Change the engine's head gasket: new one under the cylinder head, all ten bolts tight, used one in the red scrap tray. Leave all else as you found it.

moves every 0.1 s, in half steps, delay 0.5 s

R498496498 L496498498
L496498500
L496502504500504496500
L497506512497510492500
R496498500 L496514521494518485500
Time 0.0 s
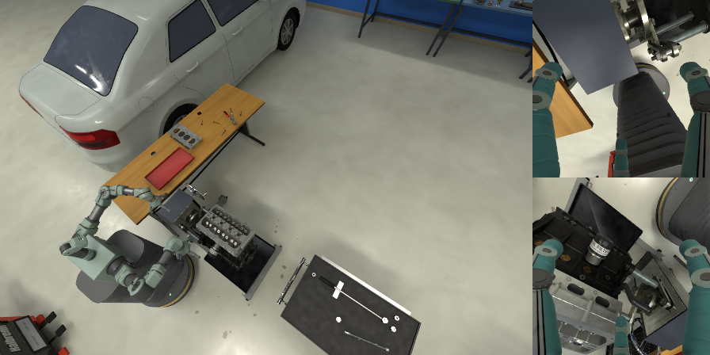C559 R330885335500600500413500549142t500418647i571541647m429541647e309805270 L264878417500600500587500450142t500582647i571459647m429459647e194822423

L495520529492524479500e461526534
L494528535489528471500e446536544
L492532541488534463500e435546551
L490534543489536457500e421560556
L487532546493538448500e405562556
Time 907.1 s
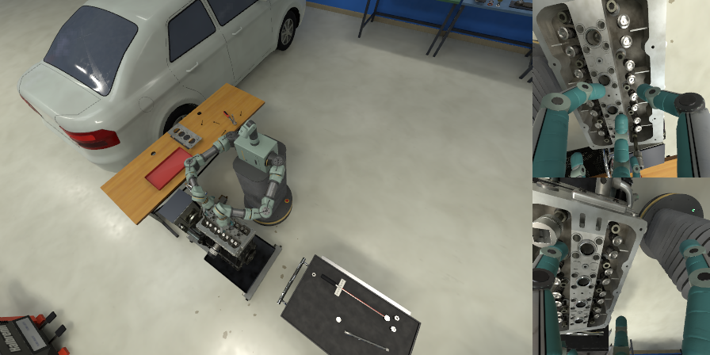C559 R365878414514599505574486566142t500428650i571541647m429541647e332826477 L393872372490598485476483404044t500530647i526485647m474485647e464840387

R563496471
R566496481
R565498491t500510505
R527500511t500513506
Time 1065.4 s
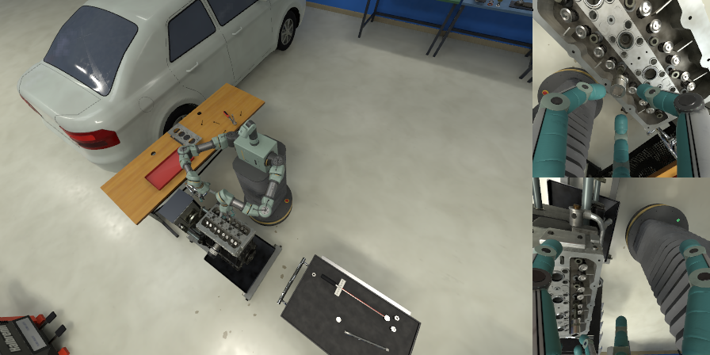C559 R356873439514599505575486564142t500418646i571541647m429541647e319821500 L394875396491598485431483430044t500530647i526485646m474485647e464840387

L502510500
L502522498
L502532498
L502532498
L502532498
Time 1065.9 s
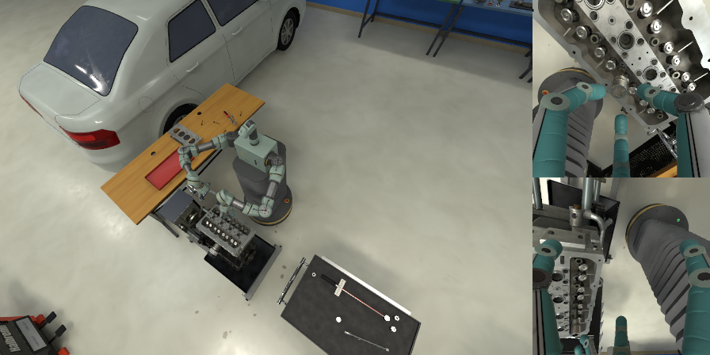C559 R356873439514599505575486564142t500418646i571541647m429541647e319821500 L395875396491598485431483430044t500530647i526485646m474485647e464840387

L502530498
L504520498
hold
L502500500
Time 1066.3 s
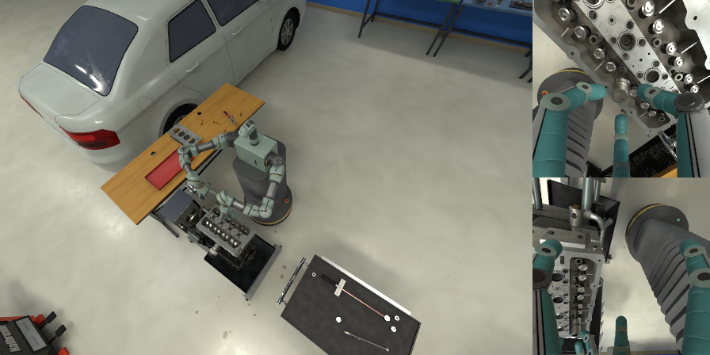C559 R356873439514599505575486564142t500418646i571541647m429541647e319821500 L395879396491599485431483430044t500530647i526485646m474485647e464845387

hold
hold
L502498502t500495500i497501501m504502500
Lt500487500i491505501m510506500
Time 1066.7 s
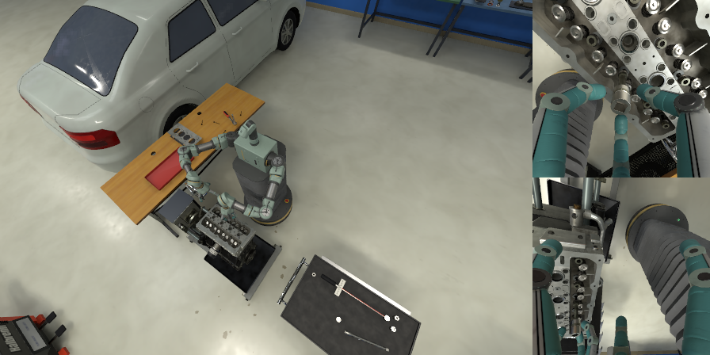C559 R356873439514599505575486564142t500418646i571541647m429541647e319821500 L395884395491599485431483430044t500530647i526485646m474485647e465848388

Li490506500m510506500
Lt500494500i493504500m505503500
Lt500497500i495503500m504503500
Lt500494497i494503497m506504497
Lt500489495i488507493m513507493
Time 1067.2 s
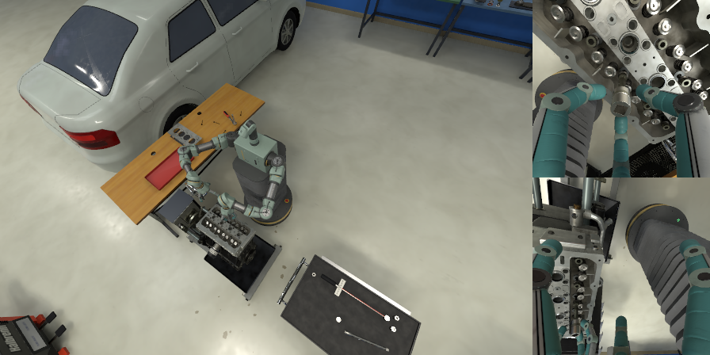C559 R356873439514599505575486564142t500418646i571541647m429541647e319821500 L395884395491598485431483430040t500527647i525485647m476486647e465849388

Lt500486493i485509491m515509491
Lt500488494i487508492m513508492
Lt500487493i486509491m515509491
Lt500486493i485509490m516510490
Lt500485493i483510490m517511490
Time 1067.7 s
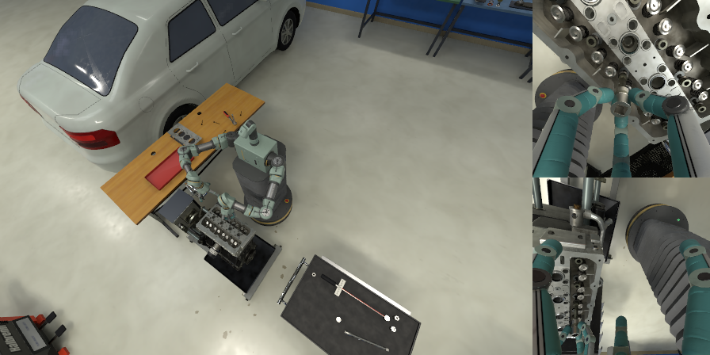C559 R356873439514599505575486564142t500418646i571541647m429541647e319821500 L395884395491598485431483430020t500517647i515491646m484491646e465849388

Lt500484492i482511489m519511488
Lt500483491i481511488m520512487
hold
hold
hold
L504494502
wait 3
R480490466 L502496502500486504500
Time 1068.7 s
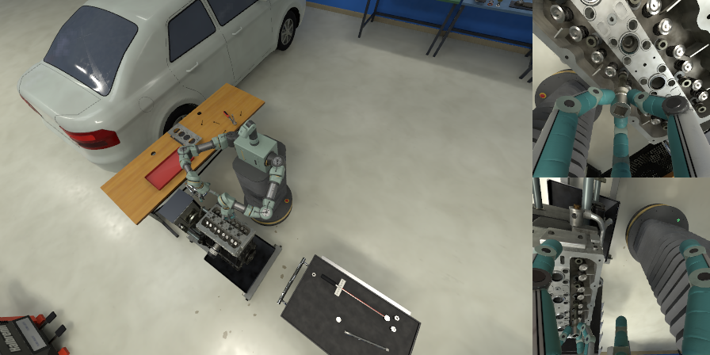C559 R356873439514599505575486564142t500418646i571541647m429541647e319821500 L395885395491598485431483430018t500516646i515491645m486491645e465849388

R461484436 L500496502503472506500
R461484436 L500496500503460506500
L500498498505458506500
L500496498505458506500e498496500
L500494502505458508500
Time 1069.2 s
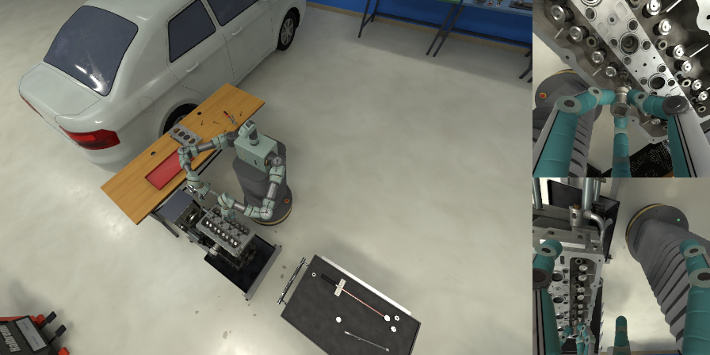C559 R356873439514599505575486564142t500418646i571541647m429541647e319821500 L395884395491598485431483430018t500516646i514491645m486491645e465849387

R502496504 L500494502503458508500
L500494500503460506500
L500488500502472504500
L502476502502484502500
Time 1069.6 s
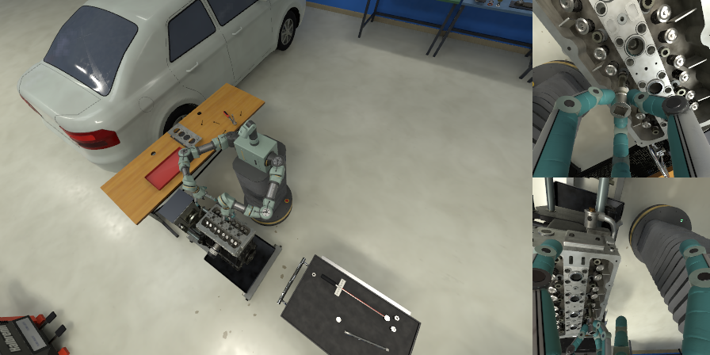C559 R350871430514599506575485564142t500418646i571541647m429541647e322821494 L395884394491598485446482418017t500516646i515491645m486491645e465847387

L505456508
L503442506
L483444476
L457458438e461492512
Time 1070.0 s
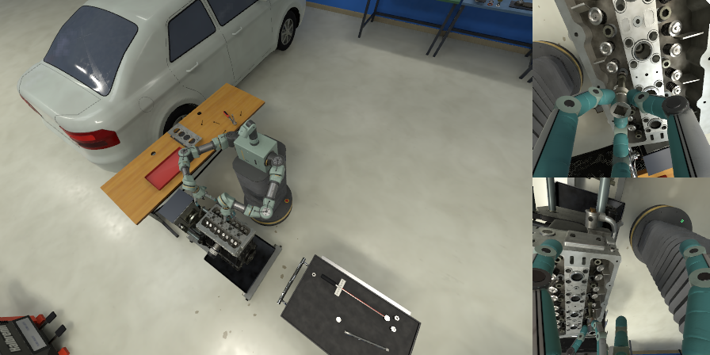C559 R350871430514599505575486564142t500418646i571541647m429541647e322821494 L394884394490598485469483407017t500516646i515491645m486491645e466845387

L438470410e436512523
L434478406t500483491i481512488m519513487e430514527
L453496433
L476516464
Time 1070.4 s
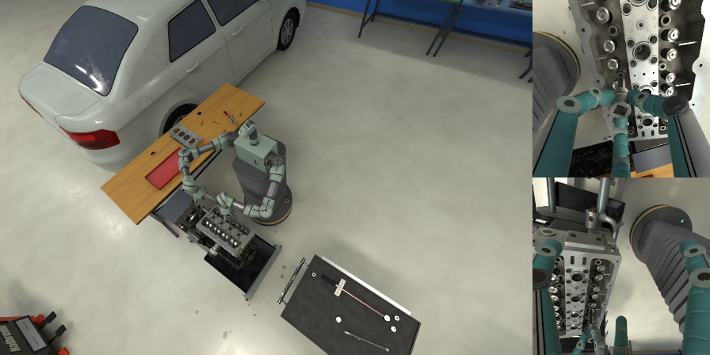C559 R350871430514599505575486564142t500418646i571541647m429541647e322821494 L394878395491598485476483404017t500516646i515491645m486491645e466839386

L495520490
hold
hold
hold
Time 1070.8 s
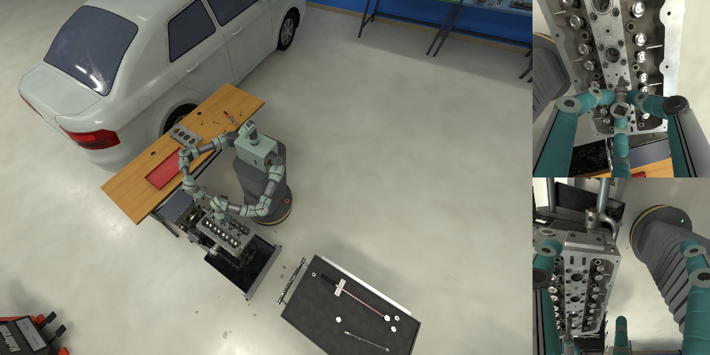C559 R350871430514599505575486564142t500418646i571541647m429541647e322821494 L385872382491599486476484404017t500516646i515491645m486491645e457837389

hold
hold
L502508500
L500520498498500500500
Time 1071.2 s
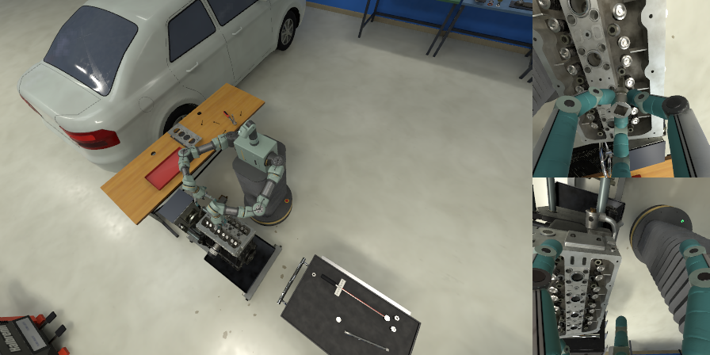C559 R350871430514599505575486564142t500418646i571541647m429541647e322821494 L382875377491599486476484404017t500516646i515492645m486491645e454840390

L498530496498500498500
L496530496
L498524496500500498500
L500518500
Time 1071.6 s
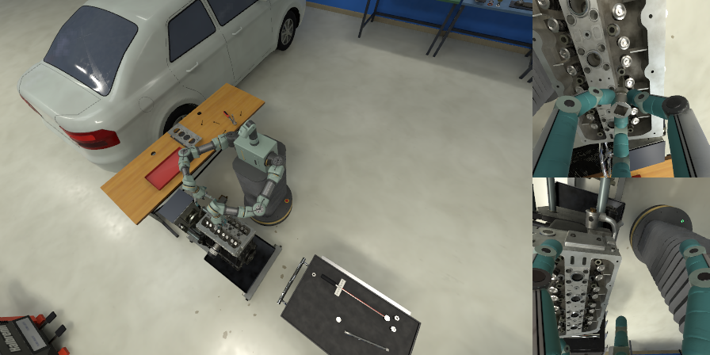C559 R350871430514599505575486564142t500418646i571541647m429541647e322821494 L382875377491598485476483404017t500516646i515492645m486491645e454840390

L502508500
hold
hold
hold
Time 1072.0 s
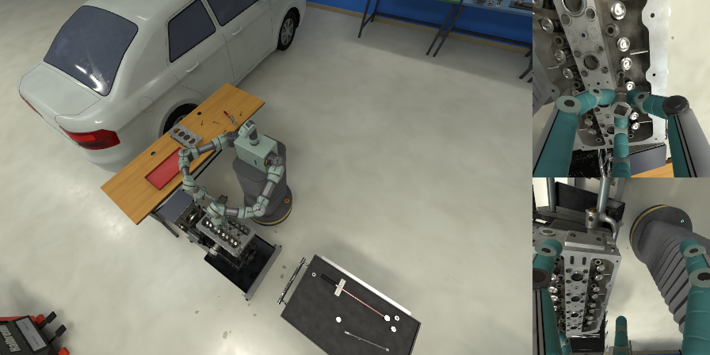C559 R350871430514599505575486564142t500418646i571541647m429541647e322821494 L381880376491598484476483405017t500516646i515492645m486491645e453843391

L502498502502500500500
L502500502
L502502502504498502500
L502504502502496502500
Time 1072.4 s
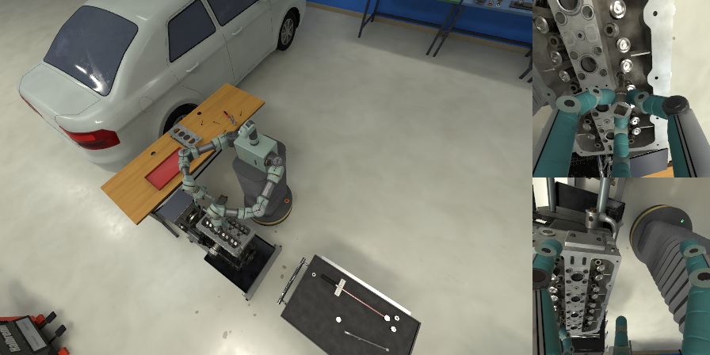C559 R350871430514599505575486564142t500418646i571541647m429541647e322821494 L381883376492598485475483405017t500516646i515492645m486491645e453846392

L502502500502488502500
L502502500502480504500
L502498500502474504500
L504498502503472506500t500482490m519514487
L504496502502470504500
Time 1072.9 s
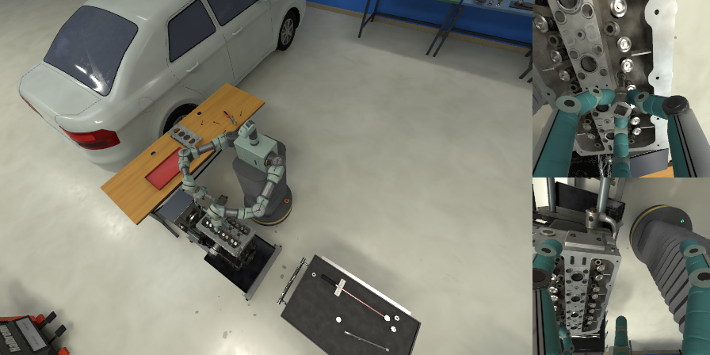C559 R350871430514599505575486564142t500418646i571541647m429541647e322821494 L381884376492599487476485404017t500516646i515492645m486491645e453846392

L504498502502470504500
L502496502502472504500
L502498504503472506500m520513487
L502496502503472506500
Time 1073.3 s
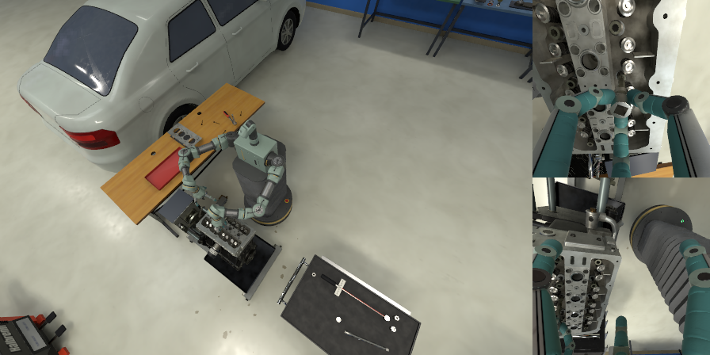C559 R350871430514599505575486564142t500418646i571541647m429541647e322821494 L381884376492599487487486402017t500516646i515492645m486491645e453846392

L502496502502472504500
L502496502502472504500
L502498502502472504500
L502500502502474504500e494510505
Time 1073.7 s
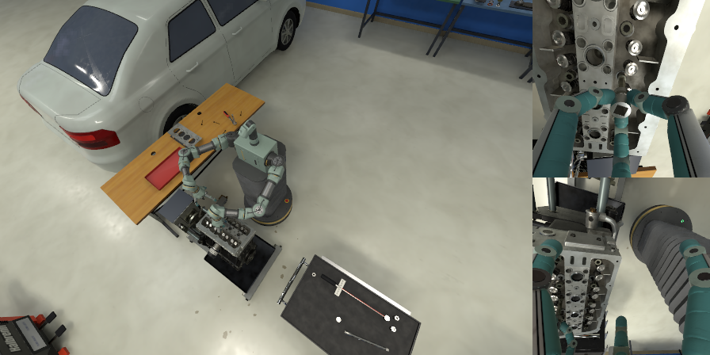C559 R350871430514599505575486564142t500418646i571541647m429541647e322821494 L381884376492599487505487401017t500516646i515492645m486492645e454845391

L502500500502480504500
L502500502500488502500
L502498502500494502500
hold
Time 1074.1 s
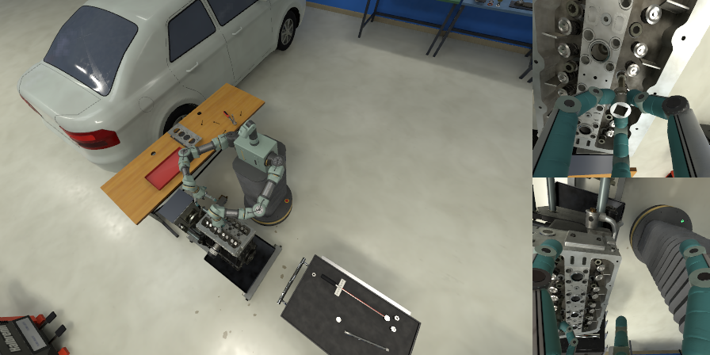C559 R350871430514599505575486564142t500418646i571541647m429541647e322821494 L381885376491599487524489404017t500516646i515492645m486491645e454844391

R502496502
hold
Lt500486493i485509492m515511491
L502500502500498500500t500495498i495503498m505504498
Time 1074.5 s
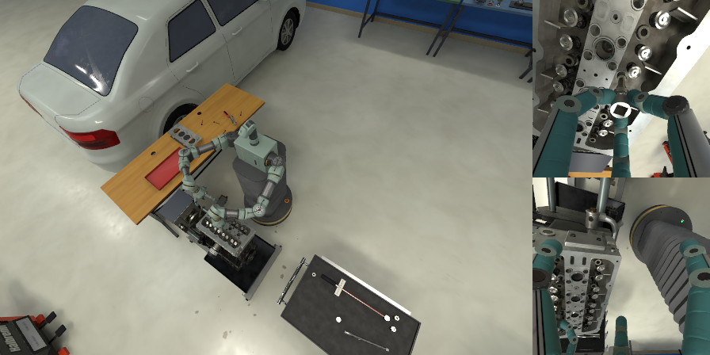C559 R350871430514599505575486564142t500418646i571541647m429541647e322821494 L381885375491599487533491406017t500516646i515492645m486491645e454845391

Lt500501500i501500500m499500500
L502500502t500502500i502499500m498499500
L502498502500498500500t500503500i502498500m497499500
Lt500504500i503498500m497498500
Lt500510500i509495500m491495500
Lt500509500i508495500
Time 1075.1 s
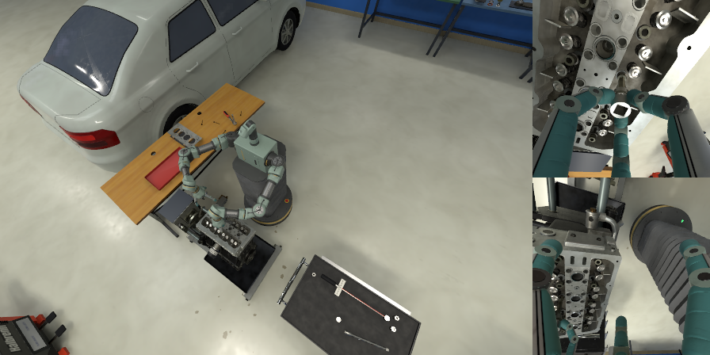C559 R350871430514599505575486564142t500418646i571541647m429541647e322821494 L381885376491599487534491406018t500517646i515492646m485491646e454845391

L502492504t500507500i506496501m494497501
L505468508
R508498497 L515444507498502500500
R532504477 L543442487498514500500m499500500
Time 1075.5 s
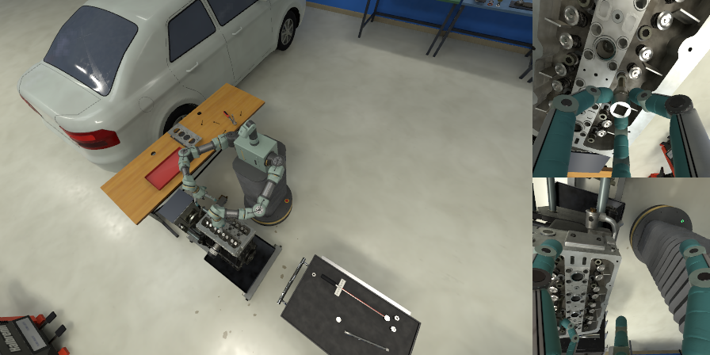C559 R350871430514599505575486564142t500418646i571541647m429541647e322821494 L381886375491599487535491407025t500520646i518490646m482490646e454845391

R559512452 L574460462496526496500
R581518431 L600478441496536496500
R590520422 L610484434495540494500
R590518422 L610486434495540494500
